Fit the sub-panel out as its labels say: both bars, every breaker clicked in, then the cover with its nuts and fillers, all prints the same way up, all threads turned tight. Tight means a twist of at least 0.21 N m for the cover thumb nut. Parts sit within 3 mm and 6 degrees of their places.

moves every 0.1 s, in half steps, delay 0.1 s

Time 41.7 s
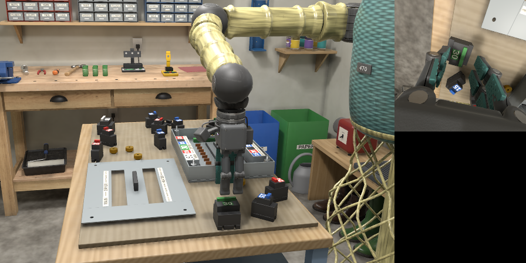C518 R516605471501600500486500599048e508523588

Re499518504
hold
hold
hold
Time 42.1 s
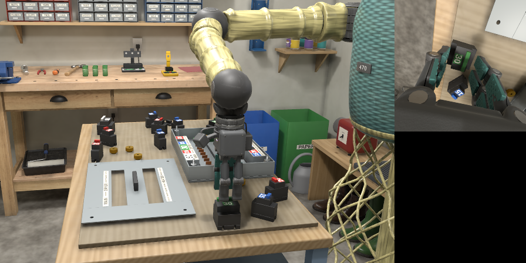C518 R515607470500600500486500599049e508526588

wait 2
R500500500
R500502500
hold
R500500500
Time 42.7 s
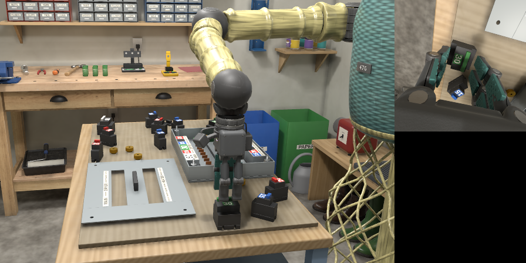C518 R515607470500600500486500599048e508526588

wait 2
R500504500
R501512502501500502500
R501528504
R501540502e501522497
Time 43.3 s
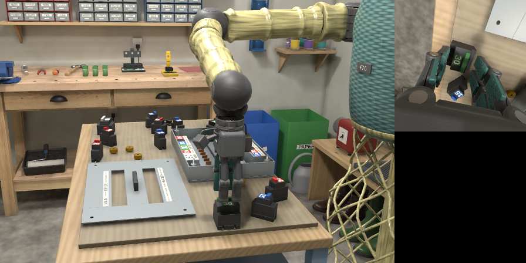C518 R515608471500600500486500599048e508526588

R501536502e501524497
R501524502e501516497
R500510500e501508502
R502504499
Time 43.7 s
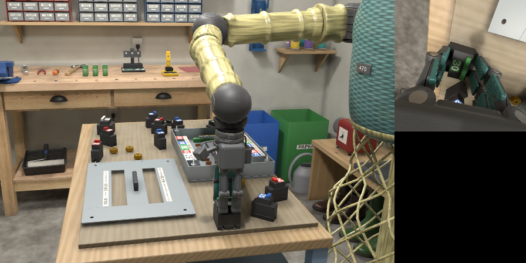C518 R515615471500600500486500599049e509530587

hold
R500500500500500500478
hold
hold
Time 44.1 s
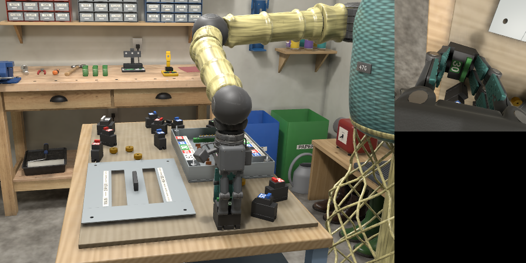C518 R515616471500600500486500599048e509530587

hold
hold
R500494500
R500490500500500500490
R500474500
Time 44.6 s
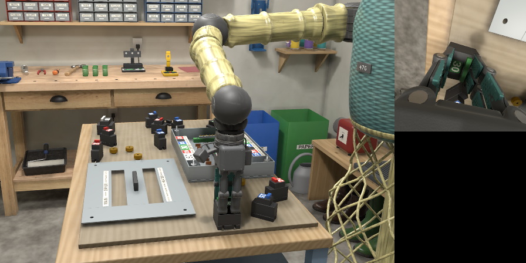C518 R515616471500600500486500599034e509530587

R502456499
R502444499e498472505
R503446501e496476506
R500458500e499482503
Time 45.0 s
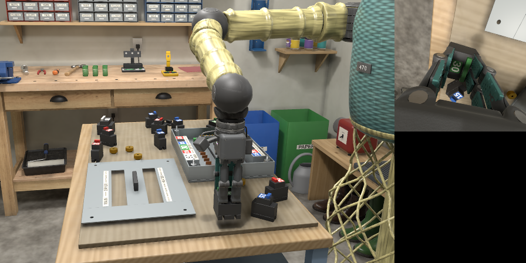C518 R515608471500600500486500599034e508526588

R497476499
R500492500
hold
hold
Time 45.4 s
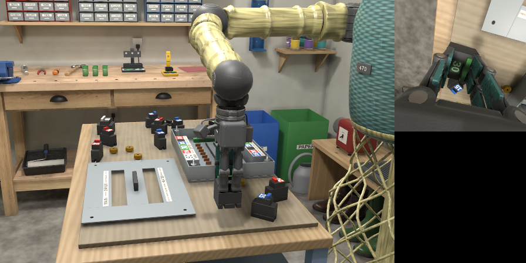C518 R515602471500600500486500599034e508523589

R500492500
R500482500
R500466506500496500500
R498454520500492500500e495476523
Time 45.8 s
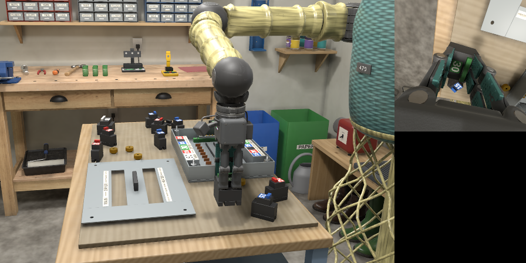C518 R515601471500600500486500599034e508522589

R497458541500482500500e491482543
R495474565500472500500e489486561
R491488590500462500500e487492587
R488494608500452500500e489490605
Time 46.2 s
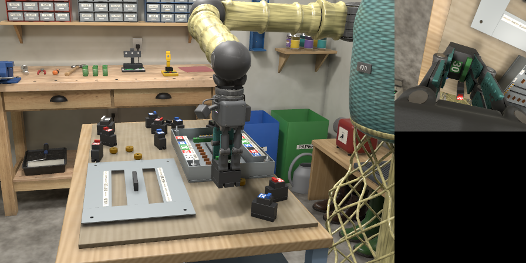C518 R514593482499600500470500595034e506517598

R490498618502446499500e493492616
R488498625502446499500e499494621
R487498623502446499500e505494625
R488500625502444499500e511502625
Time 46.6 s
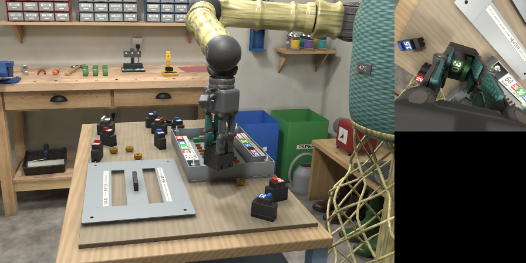C518 R511592507499600499436500577034e505516622

R490498624502444499500e517500625
R488498625502444499500e524498621
R488500625502444499500e531498622
R487500623502444499500e538496622
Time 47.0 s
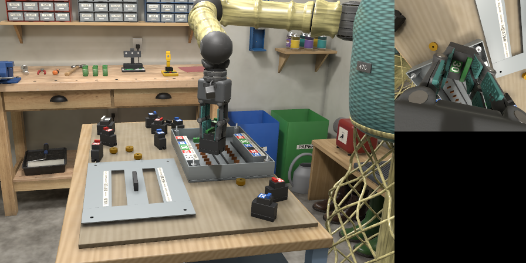C518 R509592534499600499410499544034e508516650

R487498623500444500500e546496622
R488498620500446500500e551500618
R490498611502452499500e552500603
R491500596502456499500e548500585
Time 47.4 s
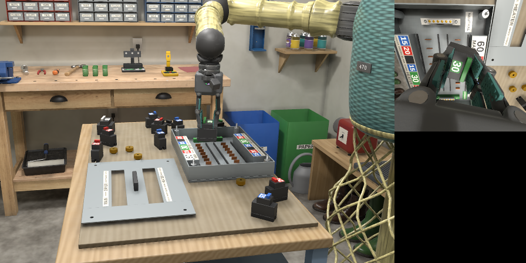C518 R506592560499600498400499505034e518516676

R493508572502466499500
R493514549500478500500
R498538526500488500500
R501556508e500528500
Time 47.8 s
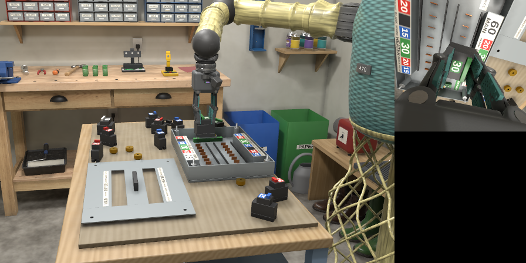C518 R505596575500600498402499483034e527516691

R500564500503498501500
R500560500
R502540499
R502518499
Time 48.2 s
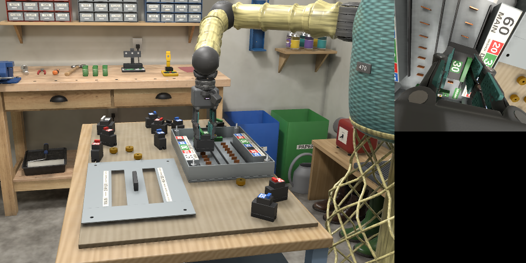C518 R504609576499600500402499481034e526521690

R502506499
hold
hold
hold
hold
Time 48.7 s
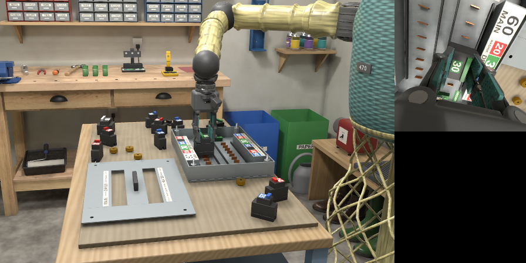C518 R504610576499600499402499481034e526522690

hold
R501496497
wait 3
R501498497
R503500497
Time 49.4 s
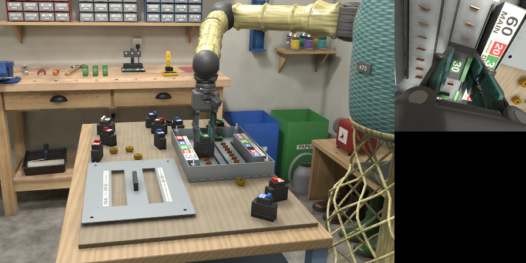C518 R504610575499600499402499481034e526522690

R503506497
R502510499
R500510500
R500510500
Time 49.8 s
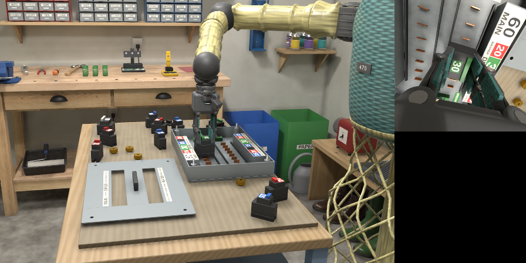C518 R505612575499600499402499481034e525523689

R502510499
R502508499
hold
hold
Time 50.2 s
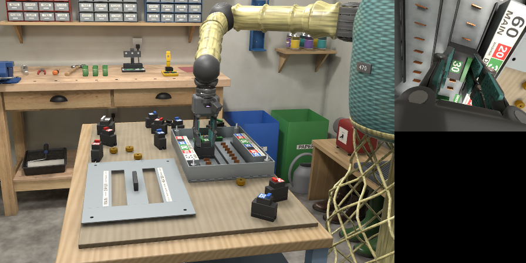C518 R505614575499600500402499481034e525523689

R499506498
R499510498e501512504
R501514497e501516504
R500518500
R500524500497500499500
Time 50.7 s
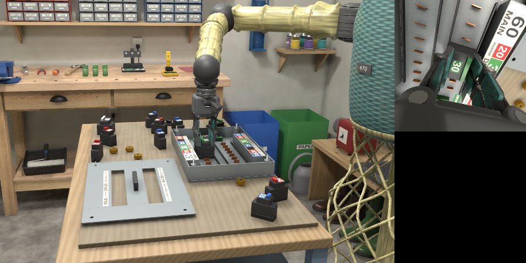C518 R505614575499600500402499481034e525524689

R500528500
hold
R502524499
R502512499
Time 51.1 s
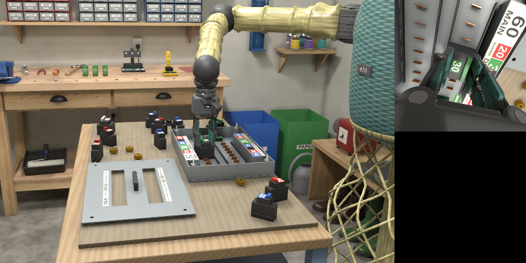C518 R505614575499600500402499481034e525525689

R502500499
R502496499
R501494497
hold
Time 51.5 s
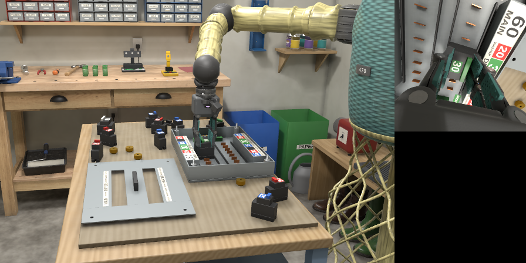C518 R505614575499600500402499481034e525524689

hold
R502498499500500500500
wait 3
R502498499500500500514
hold
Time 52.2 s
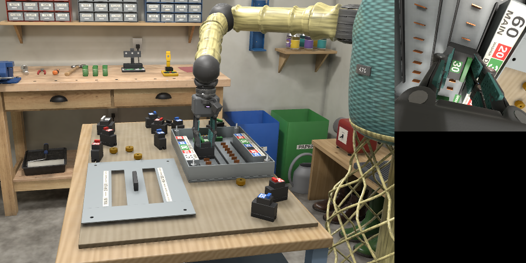C518 R505614575499600500402499481034e525524689

hold
hold
R500498500
R500490500
R500478500
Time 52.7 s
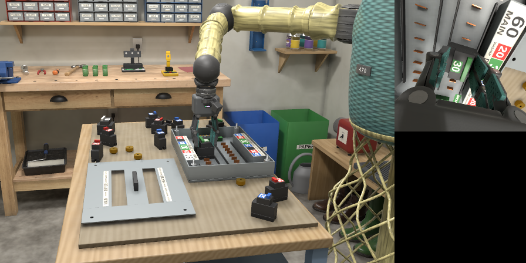C518 R505614575499600499402499481048e525524689

R498462501499504498500
R491454505499510498500e508488510
R477462512500520500500
R462476524500536500500
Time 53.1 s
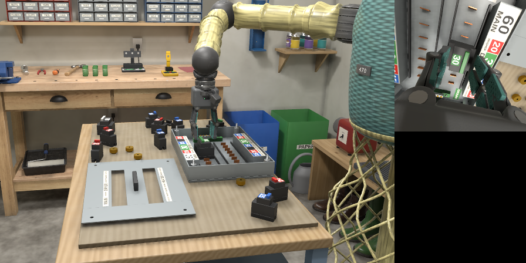C518 R504608575500600499401500483048e526521691

R442488535500552500500
R428498544502566499500e513502519
R421500548502574499500e513508519
R416500552500578500500e512504515
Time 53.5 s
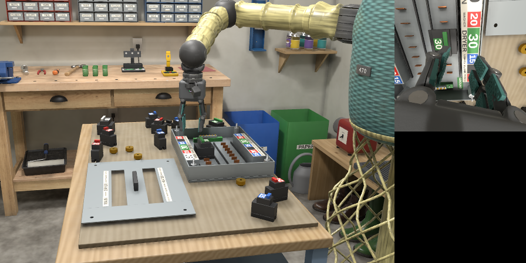C518 R492603583500600499402500521048e529520694

R414500553501580502500e508500510
R418500549501576502500e504502505
R428500544500568500500e504502505
R439502538500558500500e500504500
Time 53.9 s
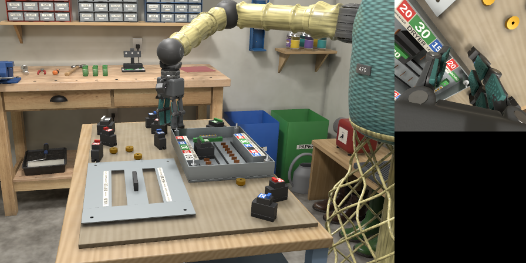C518 R474603594500600499430500571048e531521697

R457508528501540502500
R474512515501526502500
R489518506
R496514501501504502500
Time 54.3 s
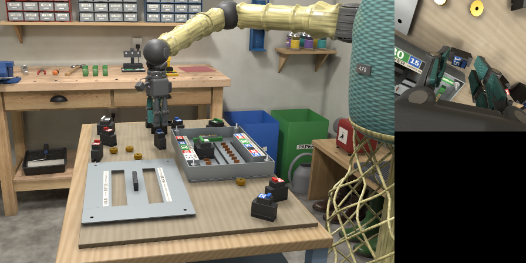C518 R465605600500600499455501589048e531521697

hold
R502500499500500500500
R501498497
hold
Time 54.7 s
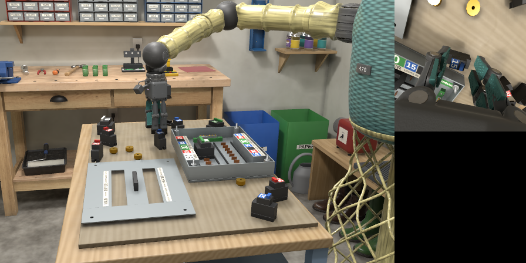C518 R464607601500600499459500591048e531522697

hold
R500504500
R499514498502500499500
R501528497
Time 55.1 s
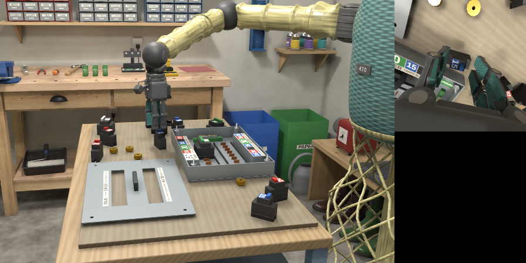C518 R464607601500600499459501591048e531522697

R501538496e494516494
R501532497e499520496
R502520499e500512500
R500506500
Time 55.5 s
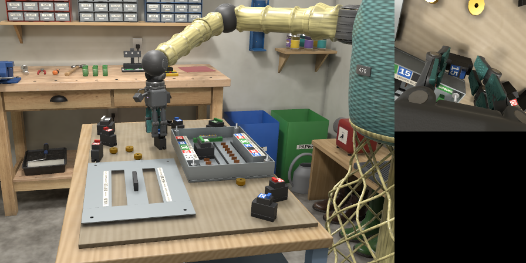C518 R464614600500600500459500591048e529525695

hold
hold
R502500499501500502478
hold
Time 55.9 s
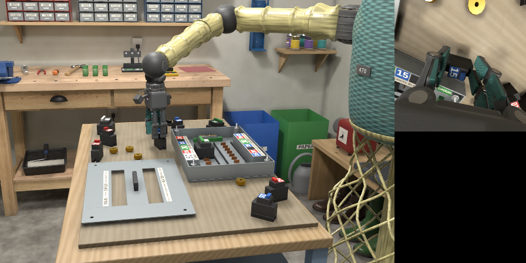C518 R463615601500600500459500591048e529525695

R502498499500500500500
R499498498
R499498498
R499494498
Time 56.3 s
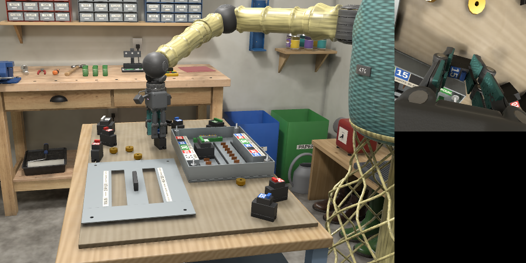C518 R464616601500600500459500591033e529525695

R502486499500500500490
R502468499
R502454499
R501446497
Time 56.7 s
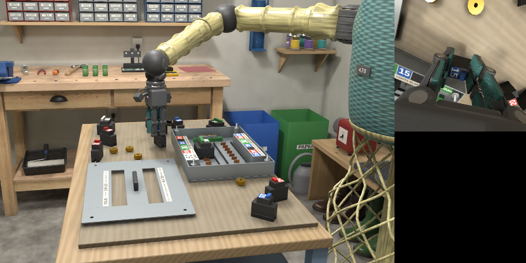C518 R463613601500600500459500591033e530524696

R499448498e504486505
R500464500
R502482499
R502492499
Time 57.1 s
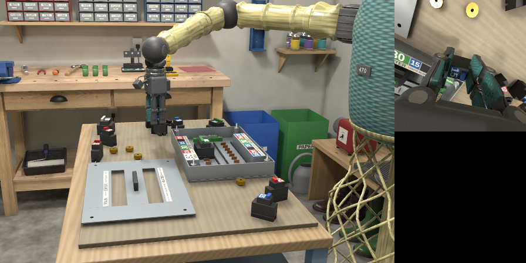C518 R463603601500600500459500591033e531520697

hold
hold
hold
R499490498
R502480499500498500500
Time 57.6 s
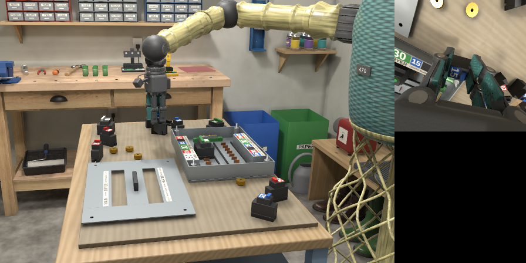C518 R464602601500600500459500591033e531520697

R512462498500492500500
R527452499500484500500
R552462499500468500500e522492526
R580478498500452500500e529500535
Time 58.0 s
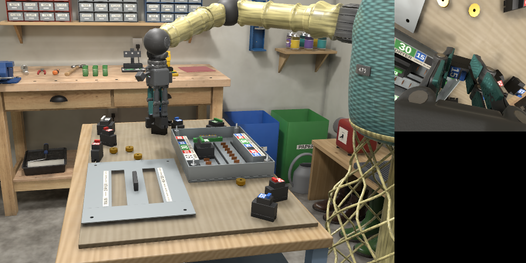C518 R466595601500600500453500588033e532517699

R604492500502434499500e536500543
R620494499502422499500e535500541
R631498500499418498500e540506543
R633500499499418498500e539504540
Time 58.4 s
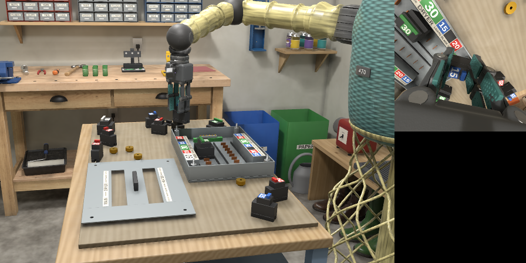C518 R487592601499600501419498558033e539517707

R629502500499420498500e538508538
R616498498499426498500e532506531
R593506500501440497500
R569512498502456499500
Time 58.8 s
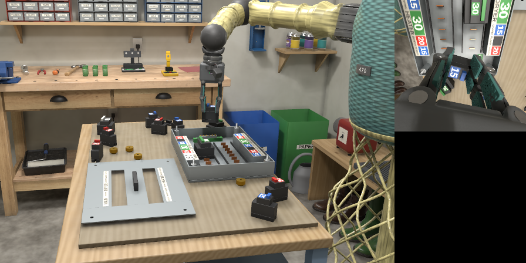C518 R513592601498600499400498504033e547519715

R539534497499474498500
R518556498499488498500
R504566501
R502564499
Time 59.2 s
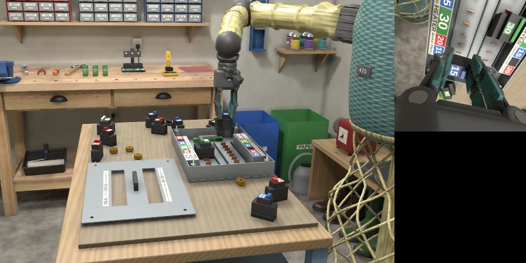C518 R523599601499600499402499482033e549521716

R502546499
R502524499
Re501508502
hold
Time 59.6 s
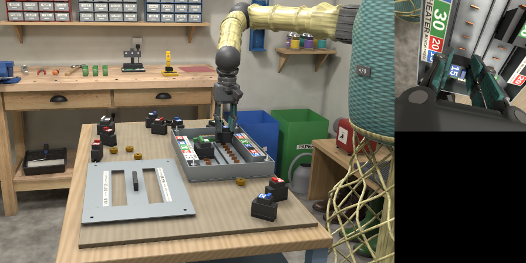C518 R523610601499600500402499481033e547523715

hold
hold
R501500497
R503502497
R503506497
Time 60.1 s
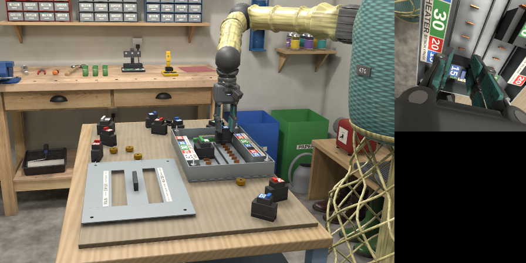C518 R523610601499600499402499482033e547524715

R501510497
R500512500
R500510500
R501508497
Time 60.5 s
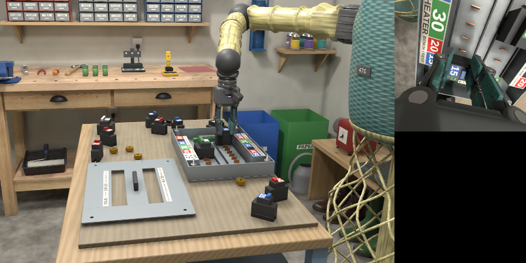C518 R523612600499600500402499482033e547525715

R501510497
hold
R500510500
hold
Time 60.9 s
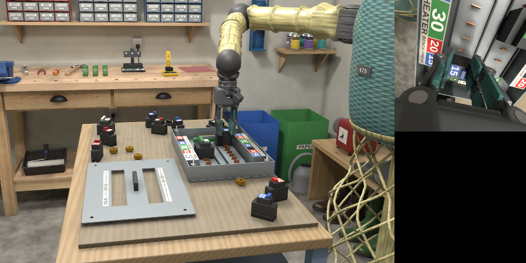C518 R524612600498600500402499482033e546524714

hold
R500506500
R500502500
hold
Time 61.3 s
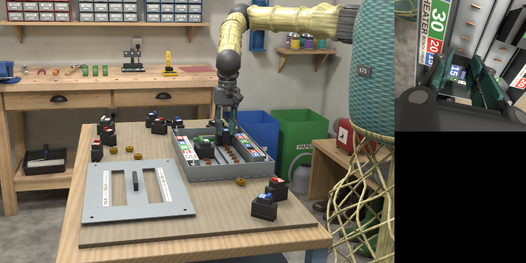C518 R523612600499600500402499482033e546524714

hold
hold
R501504497
hold
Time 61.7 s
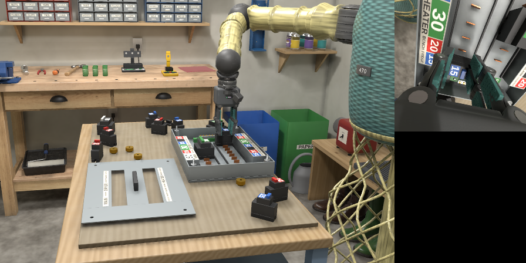C518 R523612600499600500402499482033e547524715

R500504500
hold
R497504499
R500504500
